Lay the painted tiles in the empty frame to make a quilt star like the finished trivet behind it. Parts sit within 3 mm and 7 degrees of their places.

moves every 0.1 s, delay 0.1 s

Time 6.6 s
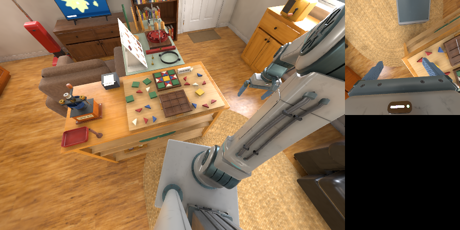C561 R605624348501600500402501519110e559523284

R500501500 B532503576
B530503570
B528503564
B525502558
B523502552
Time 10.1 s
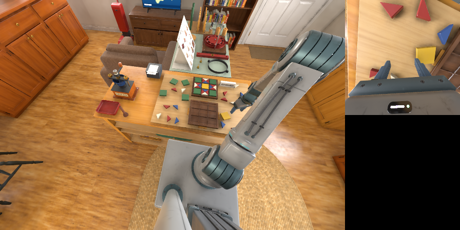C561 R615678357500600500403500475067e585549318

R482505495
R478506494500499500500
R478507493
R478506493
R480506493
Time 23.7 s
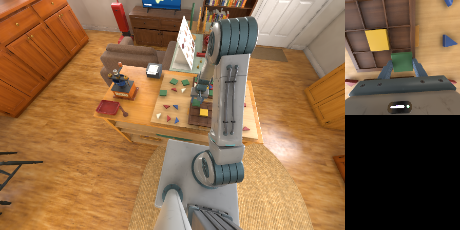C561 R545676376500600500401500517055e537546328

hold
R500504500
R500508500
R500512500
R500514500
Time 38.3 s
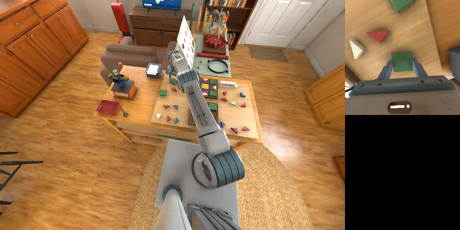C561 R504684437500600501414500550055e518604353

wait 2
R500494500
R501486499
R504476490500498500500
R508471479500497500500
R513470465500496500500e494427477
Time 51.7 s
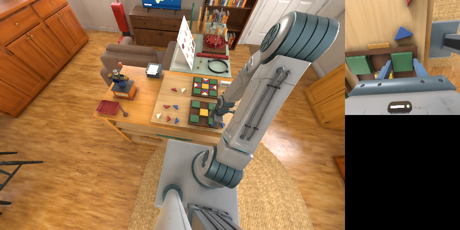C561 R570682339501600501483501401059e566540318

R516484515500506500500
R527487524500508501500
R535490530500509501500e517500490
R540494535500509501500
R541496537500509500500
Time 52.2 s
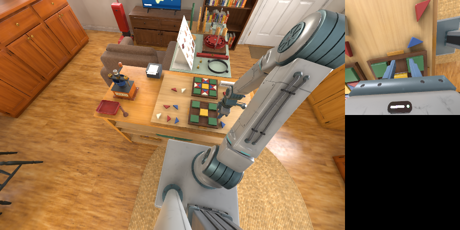C561 R582674349501600500471501404037e572538311

R542499537500509500500
R543501537500509500500
R543504537500509500500
R543506537500509500500
R541509535500510500500
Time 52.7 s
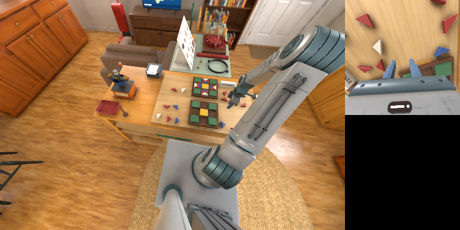C561 R603673368500600500457500410037e583546316

R537512532500510500500
R528513524500508500500
R519512516501506500500
R509508508501504499500
hold
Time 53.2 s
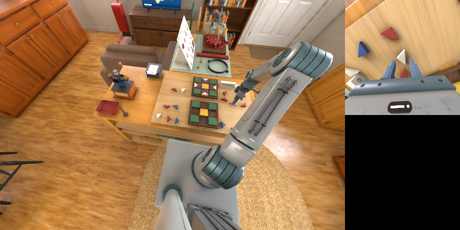C561 R618678380499600499445499416037e591559324

hold
R500501500500500500500
hold
hold
R501506499
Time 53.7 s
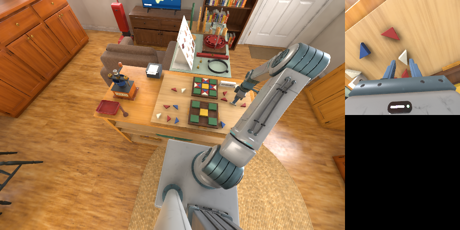C561 R618678380500600500444500417037e591560324

R502511497500500499500
R502515498
R500514499
R500511500
hold
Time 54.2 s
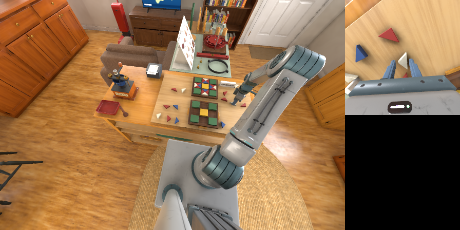C561 R619683380501600500444500417037e592563326

hold
R500501500
R500501500500500500484
hold
hold
hold
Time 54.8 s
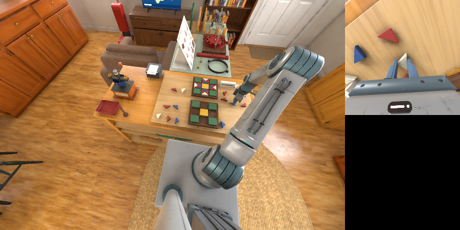C561 R619684380501600500444500417026e592563326

hold
R500501500500500500493
hold
R500501500500500500504
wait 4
R500495500
R498488500500501500500
R490481498500506500500
R478480495500512500500
R466482492500517500500
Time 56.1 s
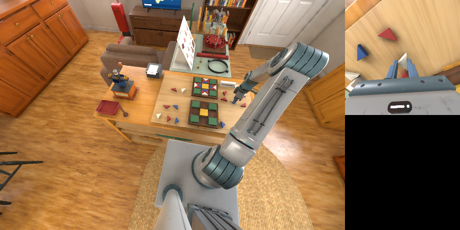C561 R617679379501600500440501420026e590560325

R457486489500519500500
R451491488499519500500
R448494487499519500500
R447498487499519500500
R447499487500519501500
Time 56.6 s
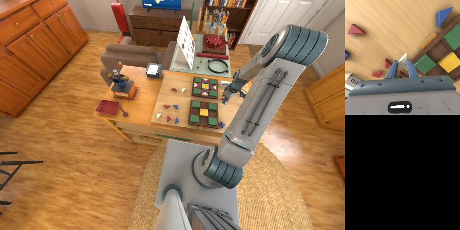C561 R594673374501600500417501444026e575548323

R448501487500519501500
R448501487500519500500
R447501487500520500500
R447501487500519500500
R448502487499519500500
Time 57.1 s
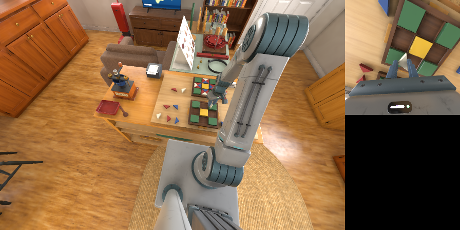C561 R567672368500600500403500474026e558542323

R448504487499519500500
R450506488500520500500
R455508489500519500500
R466509491500517501500
R477509494500514500500
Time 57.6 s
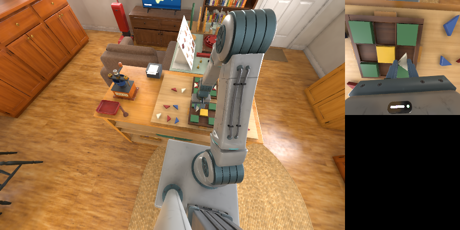C561 R545674362500600500400500504026e540540322

R489506497500508500500
R495503499500503500500
hold
hold
hold
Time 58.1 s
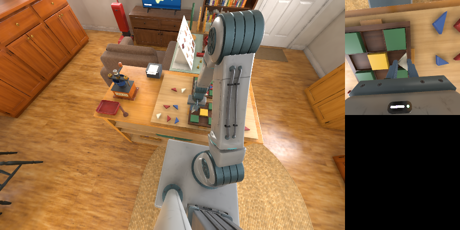C561 R538676360500600500401500517026e535541323

R500504501
R500507502501500500500
R500511501
R500514500
R500513500
R500509500
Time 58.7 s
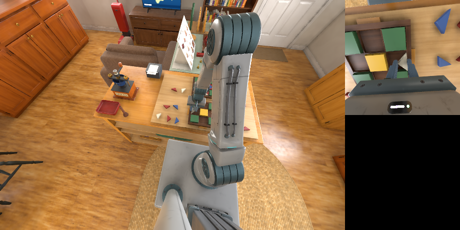C561 R538680361500600501401500517026e535543325

R500505500
hold
hold
R500502500500500500510
R500502500500500500504
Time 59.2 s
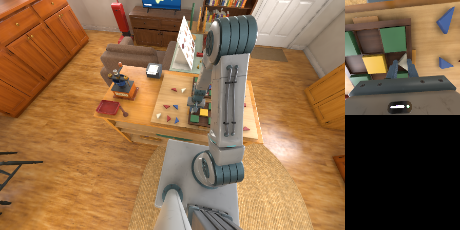C561 R538682361500600501401500517026e535544327

hold
hold
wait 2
R501495500
R500488502500501500508
R497484511500504500500
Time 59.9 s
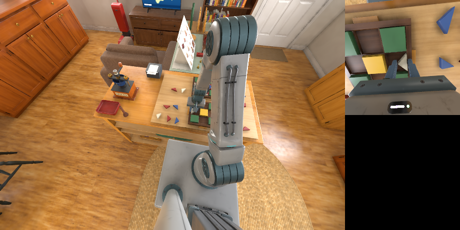C561 R538681361500600501401500517030e535544326

R492485523500508500500
R487487537500511500500
R485490547499513500500
R483493553499513500500
R482497556500513500500
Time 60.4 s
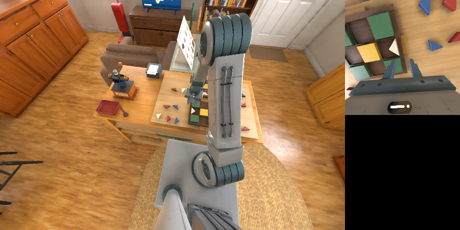C561 R534674374500600501405500531038e530544326

R481501557500513500500
R481505557500513500500e481530522
R482509555500513500500
R484512549501513500500
R488512538501512500500
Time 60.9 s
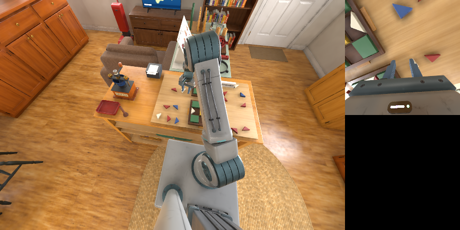C561 R525674402500600499414500552038e521559337

R492511526501510500500
R496507513
R498504504500502500500
hold
R500501500
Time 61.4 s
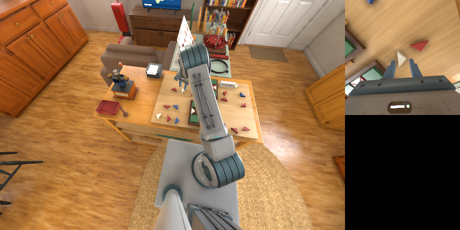C561 R521678414500600500422500563038e519570343

hold
R501504500
R501510500
R501515500501501500500
R500516500
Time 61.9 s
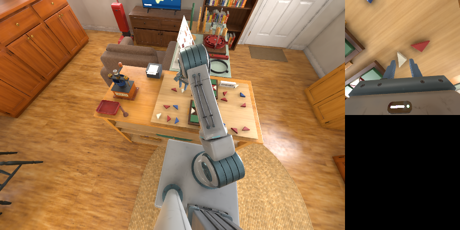C561 R521680414500600500422500563038e519571343

R500513499
R500509500
hold
hold
hold
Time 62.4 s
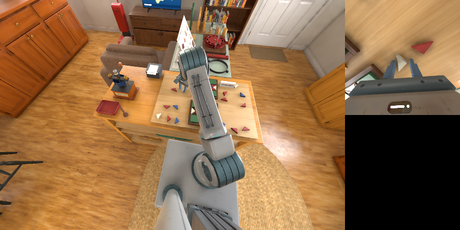C561 R521684414500600500423500564038e518573345

R500501500500500500483
hold
hold
hold
hold
R500501500500500500493
R500501500500500500504
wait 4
R501494500
R502487498500499500500
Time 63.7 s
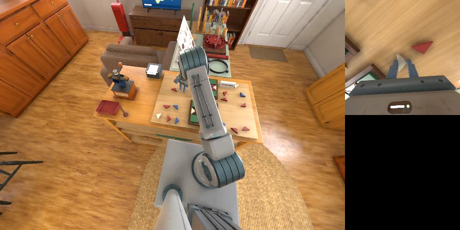C561 R521684414500600500423500564026e518573345

R508481491500497500500
R516480482499494500500
R527482472499492500500
R534485464500491500500
R539490458500490500500
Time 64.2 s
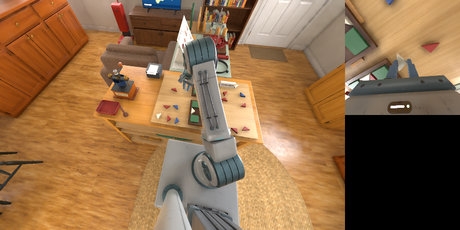C561 R529675405500600500418500557026e522563340

R541494456500490500500
R542498455499490500500
R542500455499490500500
R542500455499490500500
R542501455500491500500
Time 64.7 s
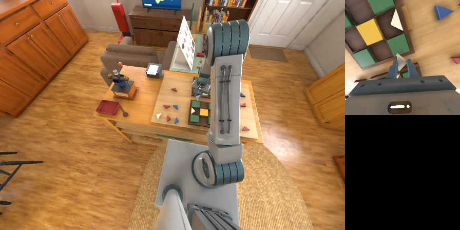C561 R549673383500600500409500541026e535548331

R542503455500491500500
R541505456500491500500
R539506459500490500500
R535507462500490500500
R527509470499491500500
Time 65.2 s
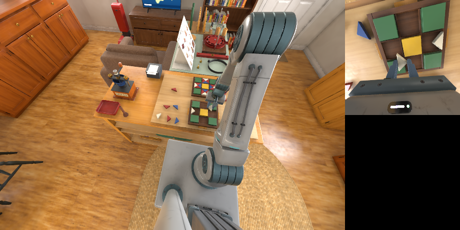C561 R570674362500600501403500526026e551541323

R519509480499493500500
R509506491
R503503497
hold
hold
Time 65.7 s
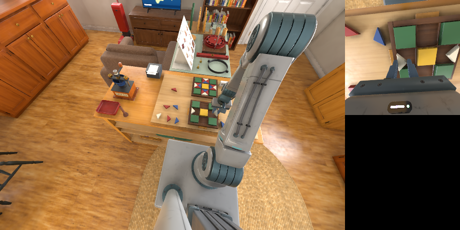C561 R576677354500600500402500518026e559541321

hold
R501504499
R501507499501500499500
R501512499
R500514500
R500513500
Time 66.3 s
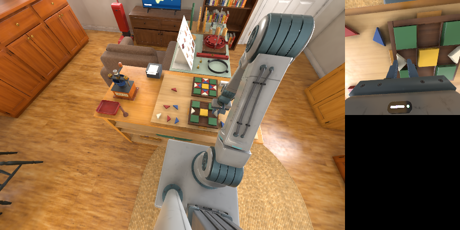C561 R577678354501600501402501518026e560542322

R501509500
R500505500
R500503500
hold
hold
R500502500500500500510
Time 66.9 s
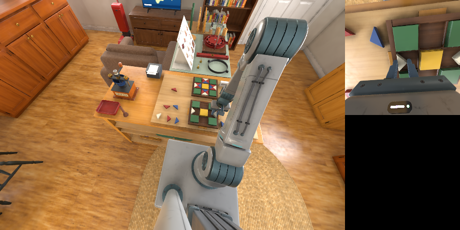C561 R577682354501600501402501518026e561544325

R500502500500500500504
hold
hold
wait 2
R500495500
R502488498500499500508
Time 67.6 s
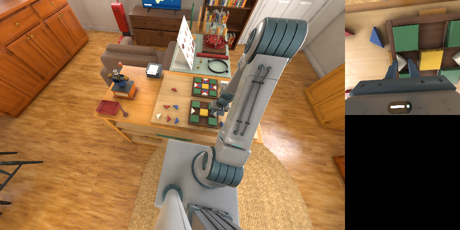C561 R577683354501600501402501518030e561545325

R507483489500496501500
R515484477500493501500
R524491464500491501500
R528499458500489500500
R525507463499490500500
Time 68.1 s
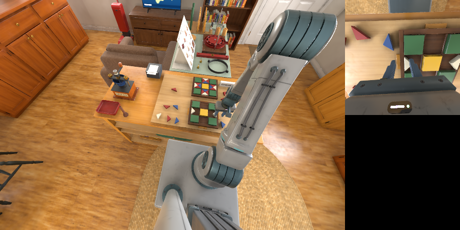C561 R582676346500600501400500510038e565538316

R517510474499491500500
R508508488
R503504495500498500500
hold
hold
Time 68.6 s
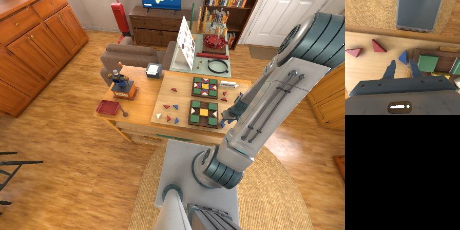C561 R589678335500600500400500498038e574538312

hold
R500508500
R500514500
R500516500
R500513500
R500509500
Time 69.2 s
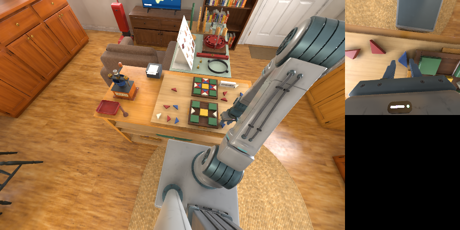C561 R589682334500600500400500498038e575541314

hold
hold
R500501499
R500501499500500500483
hold
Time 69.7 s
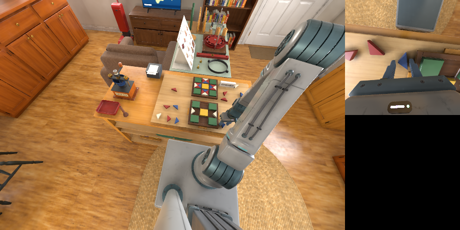C561 R590684335500600500400500498038e577543316

hold
hold
hold
R500502500500500500493
R500502500500500500504
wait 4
R500495500
R499487502
R493481508500502500500
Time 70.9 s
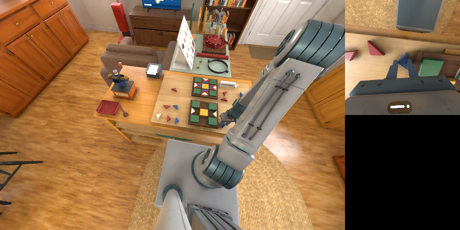C561 R589684334500600500400500498026e576542315

R484480516500505500500
R475483526500507500500
R469487532500508500500
R466495535500508500500e462497509
R467502534500508500500e466502513
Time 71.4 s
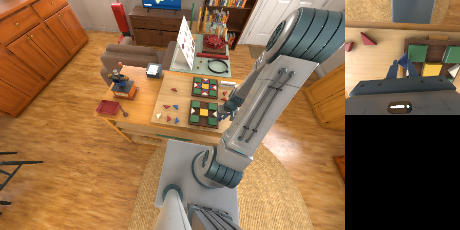C561 R581674344500600500400500506026e564537314

R474507527500507500500e476504512
R483507518500506500500
R492505508
R497503503
hold
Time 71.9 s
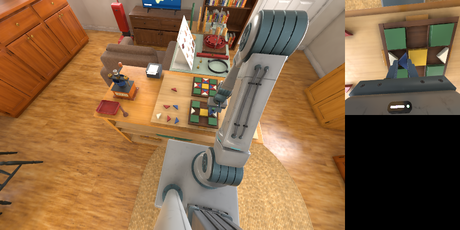C561 R570675355500600500401500517026e554540321

hold
R500501500
R500503500
R500506500
R500509500
R500510500501500500500
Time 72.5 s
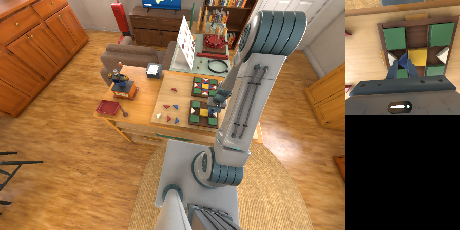C561 R569676355500600500401500517026e554540322

R500510500
R500509500
R501507500
hold
hold
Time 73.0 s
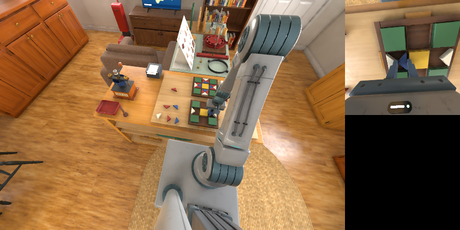C561 R569680355500600501401500517026e556543324

hold
hold
R500501500500500500510
R500501500500500500504
hold
hold
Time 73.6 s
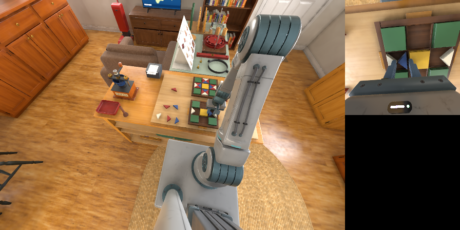C561 R569681355500600501401500517030e556543324

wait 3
R500495500
R501489501500500500508
R509486506500497500500
R519488512500493500500
R531490519500489500500
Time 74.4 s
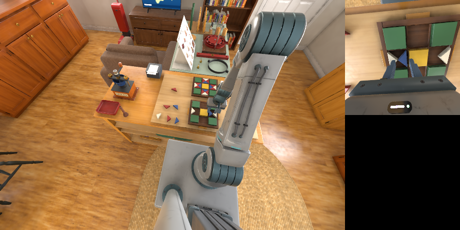C561 R570677356500600501401500517038e555541322

R538492524500488500500
R543495527500488500500
R546498529500488500500
R547500528500487500500
R547501529500487500500
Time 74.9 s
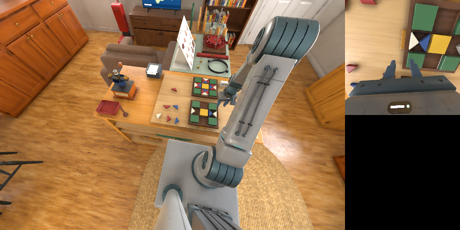C561 R589672368500600501400500496038e566544323

R547501529500488500500
R547502529500488500500
R547502529501488500500
R547502529501488500500
R547503529501488500500
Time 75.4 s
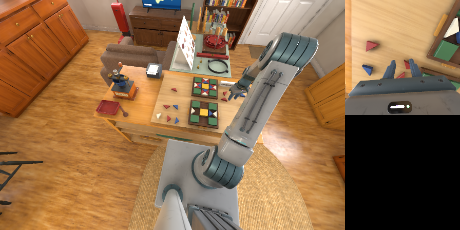C561 R613672382500600500403500474038e580556328

R546506528500488500500
R544509527500488500500
R540511525501488500500
R531511520501489499500
R522511513501491499500
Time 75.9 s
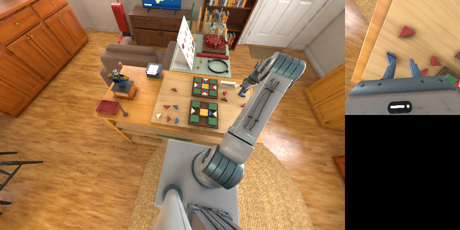C561 R633674394499600499410499457038e593574333

R510507507
R504503503500498500500
hold
hold
hold
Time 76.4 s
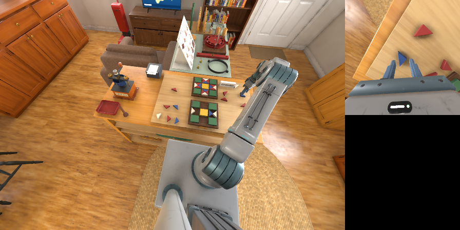C561 R641677399500600500415499447038e597582334

R499508499
R499514499
R499517499500500499500
R500513500
R500509500
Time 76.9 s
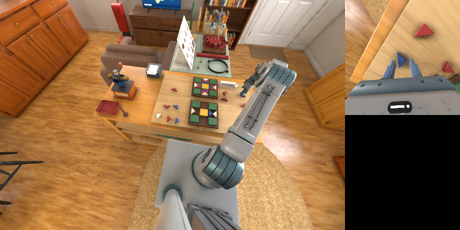C561 R641681399500600500415500447038e597584335

R500505501
hold
hold
R500501500500500500483
hold
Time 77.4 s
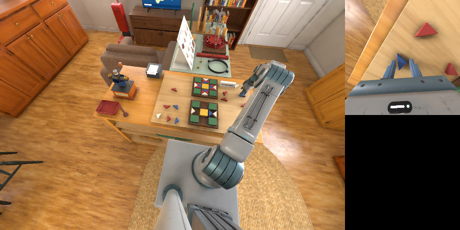C561 R641684399501600500415500447038e597585335

hold
hold
R500501500500500500493
R500501500500500500504
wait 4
R500494500
R498487499
R489481495500503500500
R478482491500507501500
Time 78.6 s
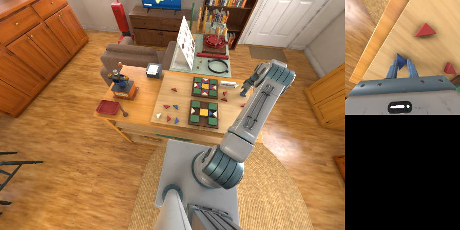C561 R641681399501600500415501447026e596583335

R465483486500510500500
R456486481500511500500
R448490478499511500500
R446494477499511500500
R445498477499511500500
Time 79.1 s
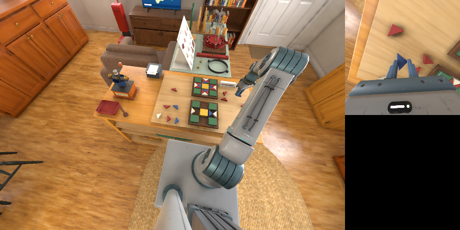C561 R623673391501600500408501461026e586564331

R445500477500511501500
R445501477500511501500
R445501477499511500500e463474491
R445501477499511500500e462476491
R445500477499510500500
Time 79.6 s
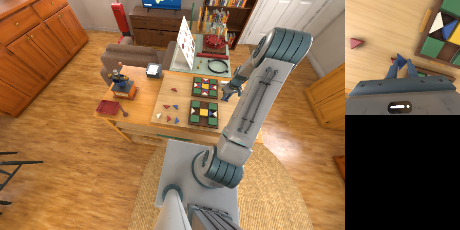C561 R598672381500600500402500478026e570550328

R446500476500511500500
R445501476500511500500
R445503477500511500500
R446504478499510500500
R449505479499511500500
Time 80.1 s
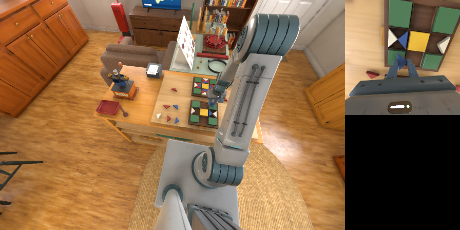C561 R570672370500600500400500497026e553542324

R453507480500511500500
R464508484500510500500
R476507489500508501500
R488505495
hold
